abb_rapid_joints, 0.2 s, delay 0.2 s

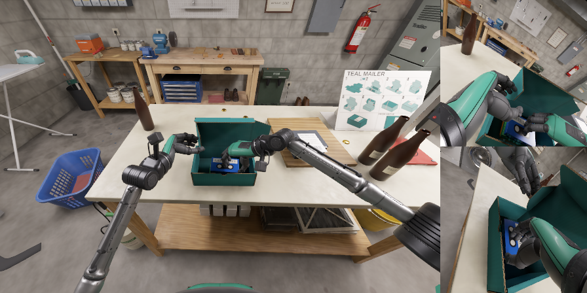R joints 42 40 -53 100 68 -54 -19, 480 -50 969, 6 11 -99, 48 87 13, 40, tips 15 19 124, 21 75 125, 4 74 126, -12 75 122, -27 77 110. L joints -2 12 -11 121 18 -41 70, 506 77 1064, 45 -81 -37, -87 -48 -1, 38, tips 15 -19 124, 21 -72 125, 4 -74 125, -12 -75 122, -27 -77 109. Torso joints 375. Base. Head 0 42. Camera 91 -1 1439, 73 0 -68, 0 -100 0
T_ROB_R: MoveAbsJ [42.0,39.5,-53.0,99.7,68.0,-53.5,-19.0], vmax, fine, tool0;
T_ROB_R: g_MoveTo 40.2;
T_ROB_R: Set_thumb [14.9,19.3,124.0];
T_ROB_R: Set_index [21.3,74.8,125.3];
T_ROB_R: Set_middle [4.2,74.1,125.6];
T_ROB_R: Set_ring [-12.4,75.2,121.7];
T_ROB_R: Set_little [-27.3,77.5,109.5];
T_ROB_L: MoveAbsJ [-2.4,12.2,-11.5,120.9,18.4,-41.5,70.0], vmax, fine, tool0;
T_ROB_L: g_MoveTo 38.3;
T_ROB_L: Set_thumb [14.9,-19.5,124.4];
T_ROB_L: Set_index [20.8,-71.7,125.0];
T_ROB_L: Set_middle [4.1,-73.9,125.4];
T_ROB_L: Set_ring [-12.3,-74.8,121.8];
T_ROB_L: Set_little [-27.3,-76.8,109.4];
Set_torso [375.5];
Set_base [0.0,0.0,0.0];
Set_head [-0.1,42.0];

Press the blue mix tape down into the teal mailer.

T_ROB_R: MoveAbsJ [41.2,39.7,-53.0,99.2,68.3,-52.6,-19.9], vmax, fine, tool0;
T_ROB_R: g_MoveTo 43.4;
T_ROB_R: Set_thumb [14.1,15.6,125.4];
T_ROB_R: Set_index [21.2,74.9,125.3];
T_ROB_R: Set_middle [4.2,74.2,125.8];
T_ROB_R: Set_ring [-12.5,75.0,121.6];
T_ROB_R: Set_little [-27.3,78.2,109.5];
T_ROB_L: MoveAbsJ [-6.4,26.3,-6.5,123.6,37.8,-37.8,64.8], vmax, fine, tool0;
T_ROB_L: g_MoveTo 39.0;
T_ROB_L: Set_thumb [15.1,-19.9,124.4];
T_ROB_L: Set_index [20.8,-73.0,124.9];
T_ROB_L: Set_middle [4.1,-73.9,124.7];
T_ROB_L: Set_ring [-12.3,-74.4,121.5];
T_ROB_L: Set_little [-27.3,-77.0,109.4];
Set_base [-0.1,-0.1,0.0];
Set_head [-0.2,42.0];
